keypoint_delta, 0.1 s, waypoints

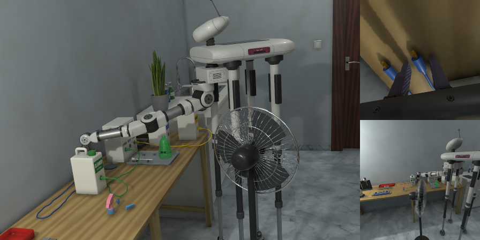R -600 770 1878, -12 98 -15, 92 6 -38, 33. Base. Camera 786, -2 25 97, 100 9 0

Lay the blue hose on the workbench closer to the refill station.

R500500500500499500500499500 B500500500
